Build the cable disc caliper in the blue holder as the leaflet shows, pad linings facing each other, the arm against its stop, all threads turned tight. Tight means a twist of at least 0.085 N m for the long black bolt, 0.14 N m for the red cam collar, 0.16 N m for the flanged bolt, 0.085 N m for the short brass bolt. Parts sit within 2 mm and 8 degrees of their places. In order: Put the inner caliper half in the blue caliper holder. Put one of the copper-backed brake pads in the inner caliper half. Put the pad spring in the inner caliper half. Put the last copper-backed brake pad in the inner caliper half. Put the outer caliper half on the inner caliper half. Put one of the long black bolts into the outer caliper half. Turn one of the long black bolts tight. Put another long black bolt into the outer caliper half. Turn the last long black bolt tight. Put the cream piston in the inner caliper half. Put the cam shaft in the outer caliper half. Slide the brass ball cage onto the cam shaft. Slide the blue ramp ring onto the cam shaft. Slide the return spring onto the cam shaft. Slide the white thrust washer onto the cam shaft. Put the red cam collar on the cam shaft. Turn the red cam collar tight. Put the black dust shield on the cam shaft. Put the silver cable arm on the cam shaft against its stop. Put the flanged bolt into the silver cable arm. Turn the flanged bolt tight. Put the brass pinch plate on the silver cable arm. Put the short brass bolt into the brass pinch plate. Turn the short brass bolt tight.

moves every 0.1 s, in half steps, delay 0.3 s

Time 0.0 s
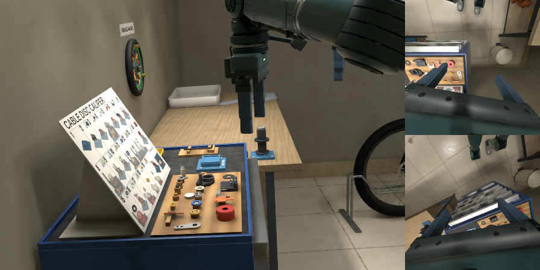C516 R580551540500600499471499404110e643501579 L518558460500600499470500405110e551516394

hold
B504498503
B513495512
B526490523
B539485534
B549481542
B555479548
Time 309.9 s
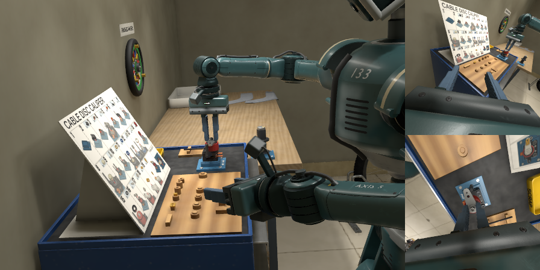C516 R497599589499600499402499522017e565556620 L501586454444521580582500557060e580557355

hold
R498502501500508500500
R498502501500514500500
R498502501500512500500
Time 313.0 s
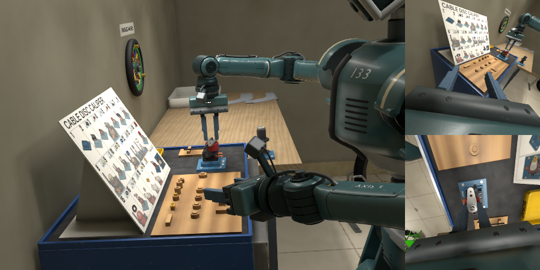C516 R496599589500600500400500497021e565556620 L501586454444521580582500557060e580557355

hold
hold
R500504500500502500500
R500508500500504500500
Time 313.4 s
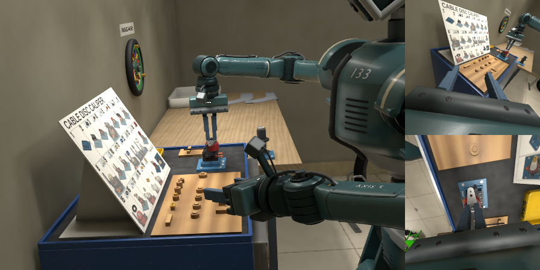C516 R496599589500600500400500497009e565556620 L501586454444521580582500557060e580557355

R500512500500510500500
R500516500499512498500
R500516500499508498500
hold
hold
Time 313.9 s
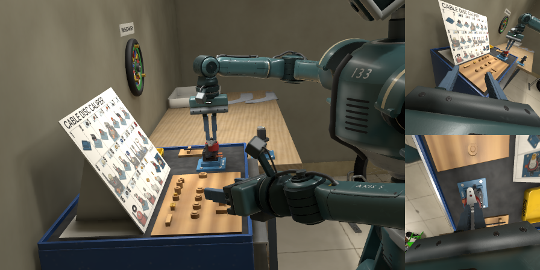C516 R496599589499600500400499501009e565556620 L502586454444521580582500557060e580557355

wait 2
R498520501499512498500
R498524501500522500500
R500526500500518500500
hold
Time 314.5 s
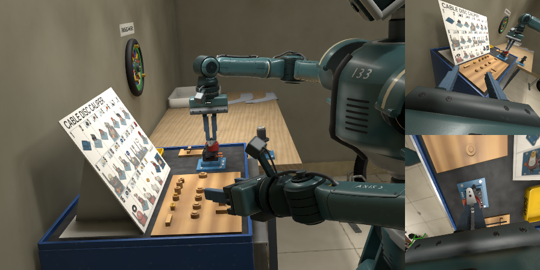C516 R496599589499600500400499504009e565556620 L502586454444521580582500557060e580557355

R500526500
hold
hold
R500526500500508497500
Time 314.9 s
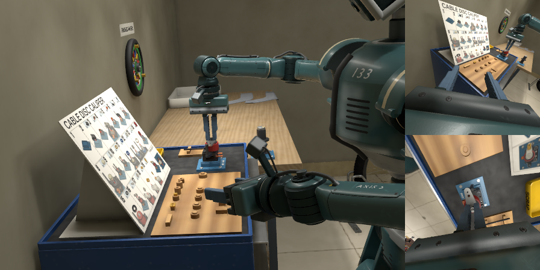C516 R496599589498600500401498514009e565556620 L502586454444521580582500557060e580557355

R500526500500514497500
R500526500499512498500
hold
hold
hold
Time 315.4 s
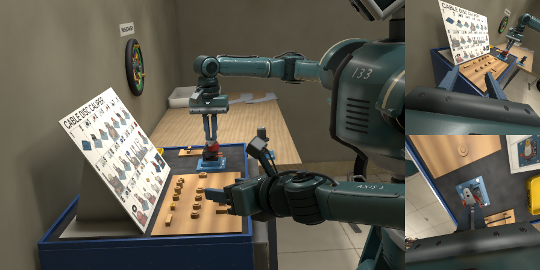C516 R496599589499600500402499519009e565556620 L502586454444521580582500557060e580557355

hold
R500526500500514497500
R500526500500526497500
R500526500499520498500
R500526500499508498500
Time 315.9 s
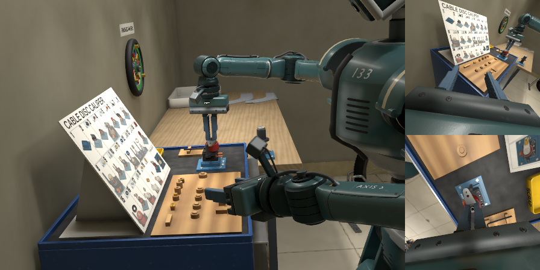C516 R496599589498600500402498522009e565556620 L502586454444521580582500557060e580557355

hold
hold
hold
R500526500499514498500
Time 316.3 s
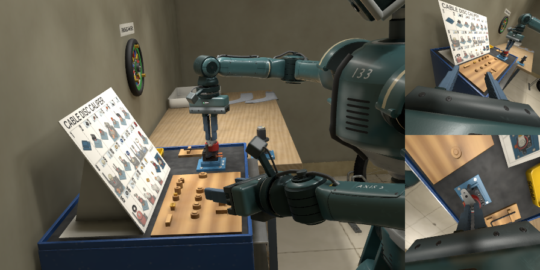C516 R496599589498600500405499533009e565556620 L502586454444521580582500557060e580557355

R500526500499526498500
R499526498500520497500
R499526498
hold
hold
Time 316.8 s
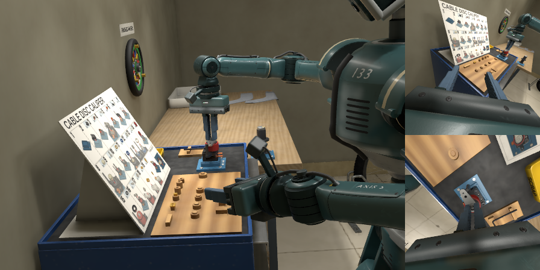C516 R497599589498600500409499541009e565556621 L502586454444521580582500557060e580557355

hold
R499526498499514498500
R499526498499526498500
R499526498499520498500
hold
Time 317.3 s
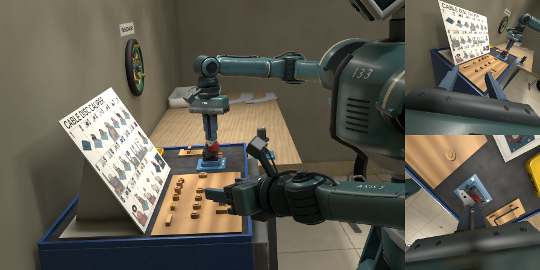C516 R496599589499600500410499544008e565556620 L502586454444521580582500557060e580557355

hold
hold
hold
R499526498499514498500
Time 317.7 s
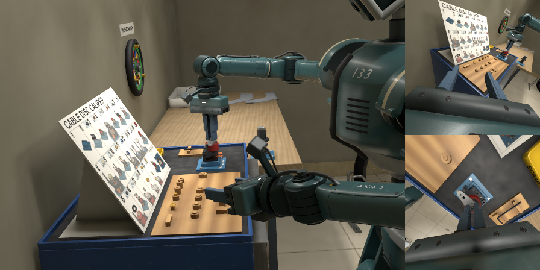C516 R497599589499600500416499554008e565556620 L502586454444521580582500557060e580557355

R499526498499526498500
R499526498499520498500
hold
hold
R499526498500502497500
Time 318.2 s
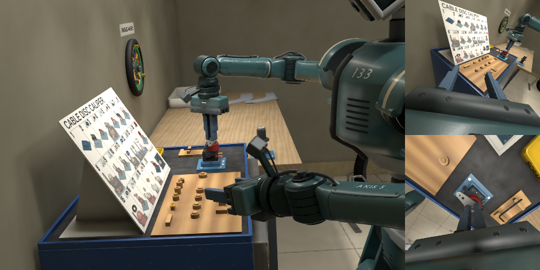C516 R497599589499600500421499561008e565556620 L502586454444521580582500557060e580557355

hold
hold
R499528498499508498500
R499530498499514498500
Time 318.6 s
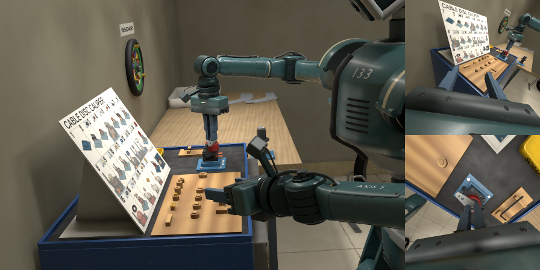C516 R497599589499600500423499564008e565556620 L502586454444521580582500557060e580557355

hold
hold
hold
hold
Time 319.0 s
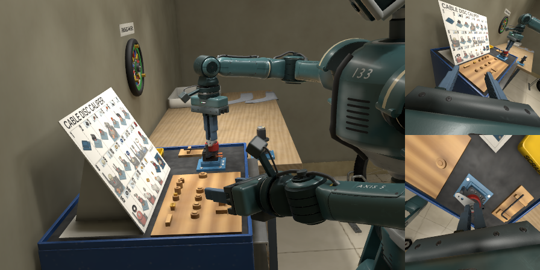C516 R497599589499600500426499567008e565556620 L502586454444521580582500557060e580557355

hold
R499532498500508497500
R499534498500512497500
hold
R497534500499504498500
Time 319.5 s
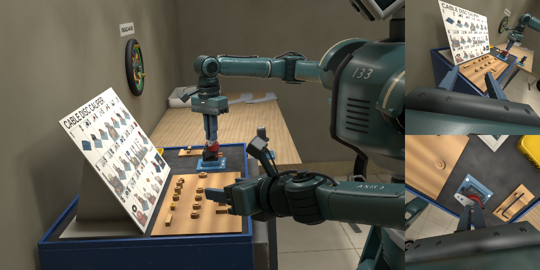C516 R497599589499600500428499569008e565556620 L502586454444521580582500557060e580557355

hold
hold
hold
R497534500500508497500
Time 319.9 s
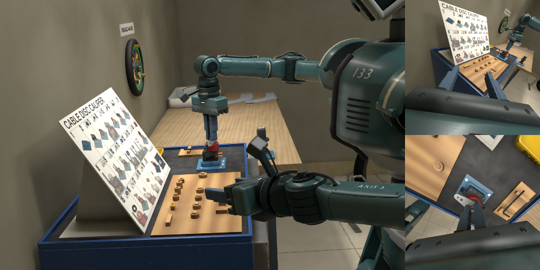C516 R497599589498600500431499572008e565556620 L502586454444521580582500557060e580557355

R497534500500514497500
hold
R497534500499506498500
hold
hold
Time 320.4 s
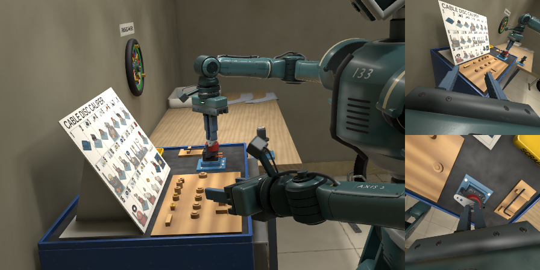C516 R497599589499600500434499575009e565556620 L502586454444521580582500557060e580557355

hold
R497524500500502497510
R497516500500502497505e497494500
R497506497
R501498494
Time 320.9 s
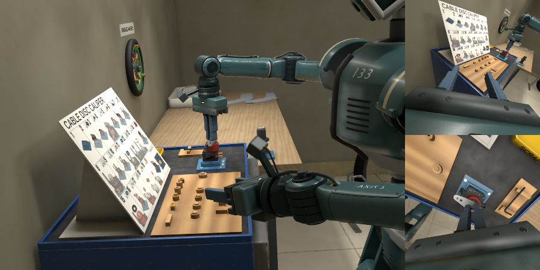C516 R497599589498600500436499576009e565556620 L502586454444521580582500557060e580557355

R499496496
hold
hold
hold
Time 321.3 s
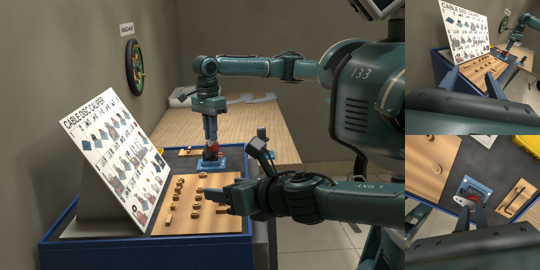C516 R496599589500600500436500577014e565556620 L501586454444521580582500557060e580557355

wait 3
R500502500
hold
R500502500
hold
hold
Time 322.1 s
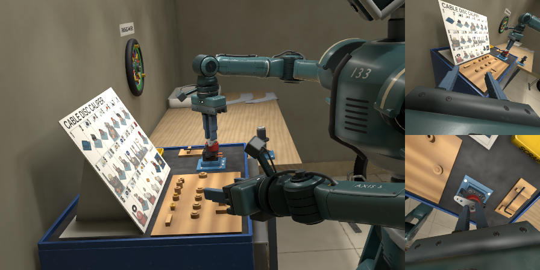C516 R496598589500600500436500577014e565555620 L501586454444521580582500557060e580557355

R498482494500490500500
R496468485500478500500
R488476463500450500500
R482496444499422498500
R478508433499404498500
R478510427500398500506
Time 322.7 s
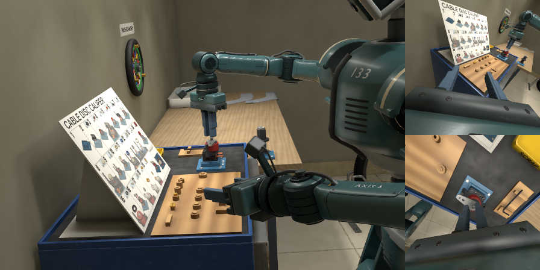C516 R496595587499600500431499572014e563555620 L501586454444521580582500557060e580557355

R479510424498396501500
R479508424497394500500e447504471
R477508428499396498500e446500467
R477508428500394500500
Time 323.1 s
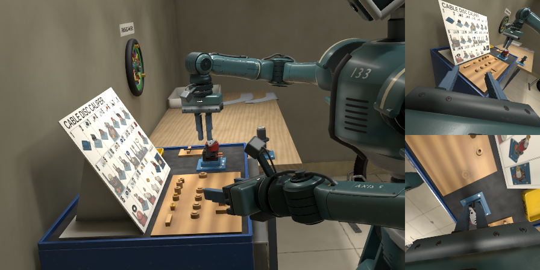C516 R492595574500600500401500515019e553557616 L501586454444521580582500557060e580557355

R478510427498394501500
R478510427498396501500
R477508425500396500500
R477508425500396500500
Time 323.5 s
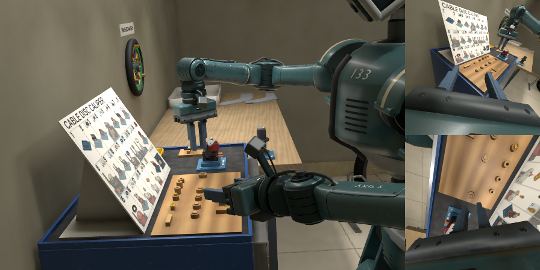C516 R487597558500600500420500440020e542558609 L501586454444521580582500557060e580557355

R477508425498394501500e455500449
R475508427498394501500e457494448
R477508428500396500500
R477508425500394500500
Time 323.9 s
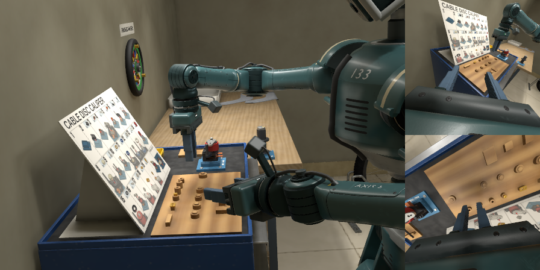C516 R483599542500600500485500401020e531560598 L501586454444521580582500557060e580557355

R477508425498394501500
R477506428498396501500
R479506434498404501500
R481508440500414500500
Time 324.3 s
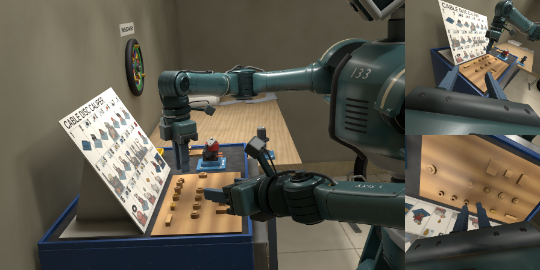C516 R478600526500600500559500420020e522560586 L501586454444521580582500557060e580557355

R485516457501438502500e486494465
R491524474500460503500e492500478
R495532488498480501500
R499538496
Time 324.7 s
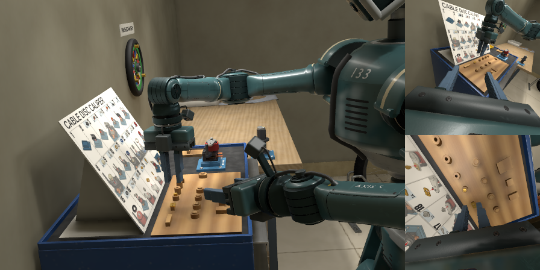C516 R473602512500600500597499478020e516560574 L501586454444521580582500557060e580557355

R501540502
R501534502
R501522502
hold
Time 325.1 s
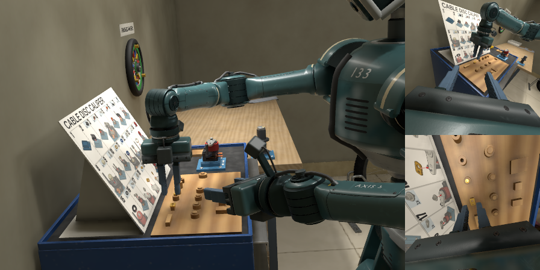C516 R472608508500600499600500496020e515561571 L501586454444521580582500557060e580557355

hold
hold
hold
hold
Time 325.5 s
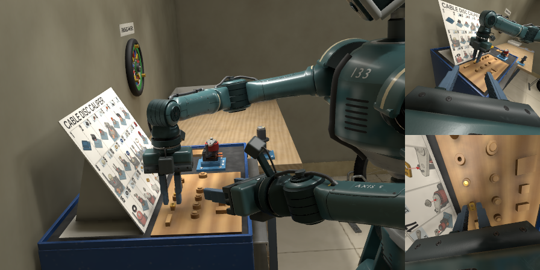C516 R472613508500600499600500496020e515564571 L501586454444521580582500557060e580557355

hold
R499498498
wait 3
R500504500
R501506502
R501510502
R500510500
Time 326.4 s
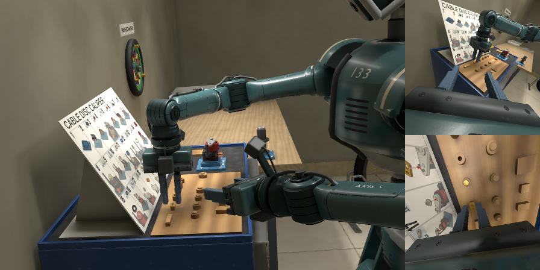C516 R472613508500600499600500496020e515564571 L501586454444521580582500557060e580557355

R500506500
R500502500
R500500500502500499480
hold
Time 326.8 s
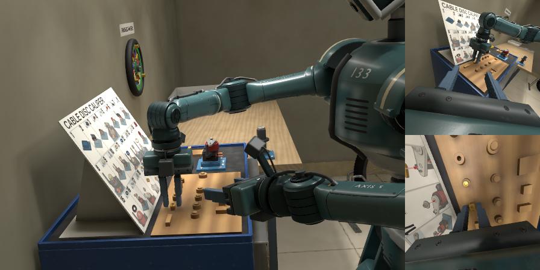C516 R472615508499600499600500496020e515565571 L501586454444521580582500557060e580557355

R500500500500500500500
hold
hold
hold
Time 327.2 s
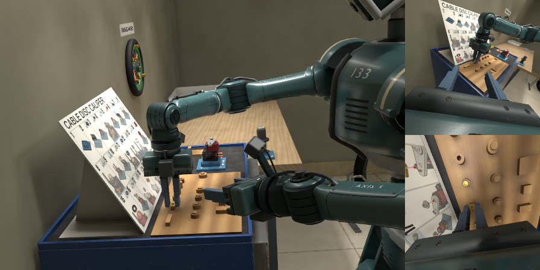C516 R472615508500600500600500496013e515565570 L501586454444521580582500557060e580557355

R500478500
R500452500
R502432506
R509430521
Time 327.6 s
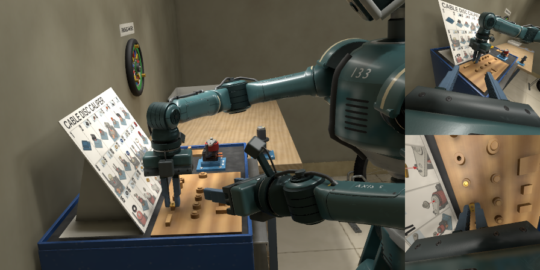C516 R472614508500600500600500496012e515565571 L501586454444521580582500557060e580557355

R520450559
R531474594500502500500e536490584
R538488617e552494600
R540488623e563494601
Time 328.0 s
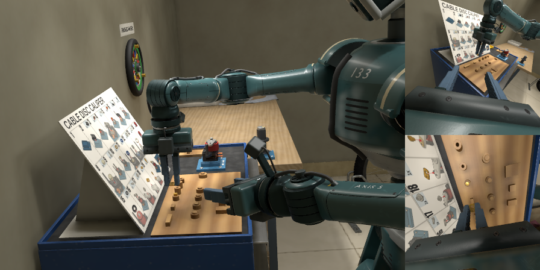C516 R474601511499600500600501496012e515559573 L501586454444521580582500557060e580557355

R540488620502502499500e568494591
R540488620e574490586
R539488619500502497500
R540486620499502498500
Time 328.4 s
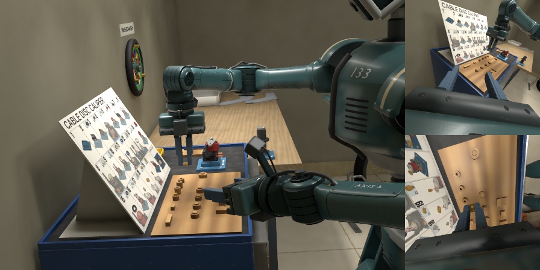C516 R481598536499600499600501495012e526558593 L501586454444521580582500557060e580557355

R539486619500502500500
R537490610
R531494594502502499500
R525500570
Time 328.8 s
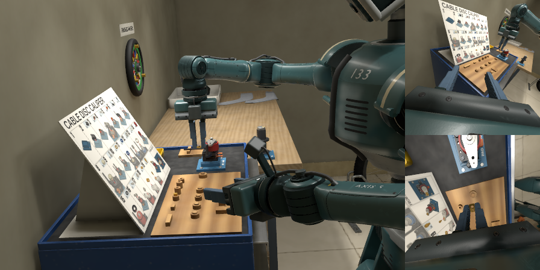C516 R490595562499600499600501493012e543556610 L501586454444521580582500557060e580557355

R513514541
R504526517
R501520504
hold
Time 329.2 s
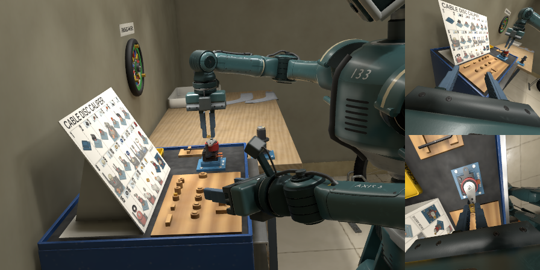C516 R496594580499600499600501492012e559555618 L501586454444521580582500557060e580557355

hold
hold
hold
R499502498500502500500
R499504498
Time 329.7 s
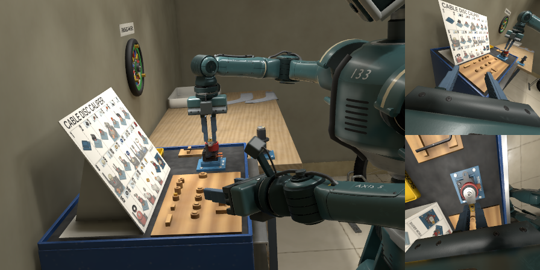C516 R496597581500600500600500492012e561555619 L501586454444521580582500557060e580557355

R500508500
R500510500
hold
R500504500
hold
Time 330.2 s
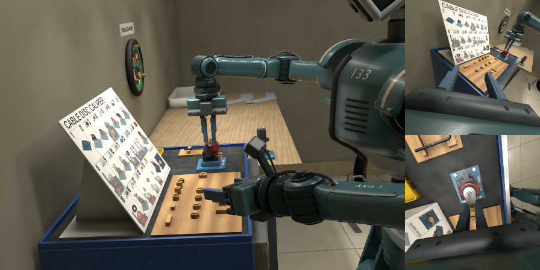C516 R496598581500600500600500491012e561556619 L501586454444521580582500557060e580557355

hold
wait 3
R500500500500500500510
R500500500500500500507
hold
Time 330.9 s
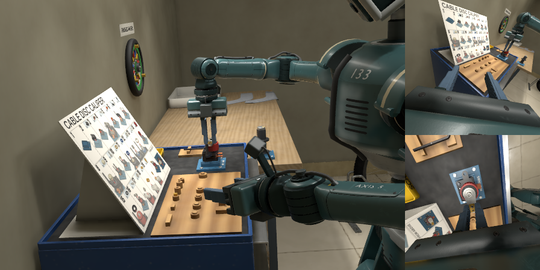C516 R496599581499600500600500491012e561556619 L501586454444521580582500557060e580557355

hold
hold
hold
R499480496
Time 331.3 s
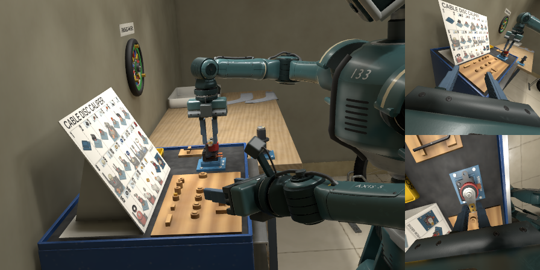C516 R496599581500600500600500491020e561556619 L501586454444521580582500557060e580557355

R494462484500496500500
R479472447500486500500
R466494412500476500500e429500465
R455510389500470500500e412502451
R452512383500468500497
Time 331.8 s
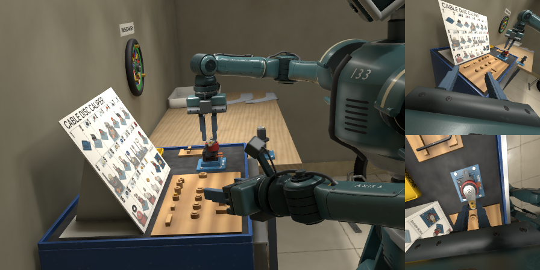C516 R495595579499600500600501492019e559555618 L501586454444521580582500557060e580557355

R453512381500466500500
R451512382498466501500
R452512383498468501500
R455514387498470501500
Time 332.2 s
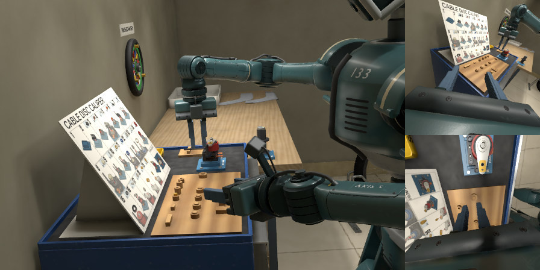C516 R487596558500600500599500513016e542556608 L501586454444521580582500557060e580557355

R461512403500474500500
R469512425500480500500e460496437
R481520456498488501500
R492532481498494501500
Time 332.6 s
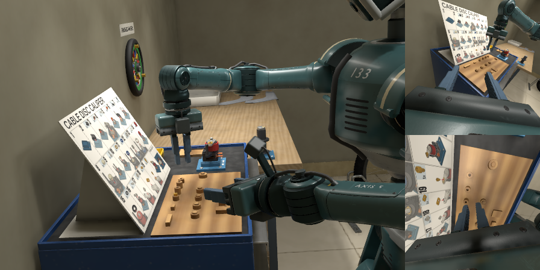C516 R477598533500600500593500536016e524558591 L501586454444521580582500557060e580557355

R498538494
R500538500
R500538500
R501534502
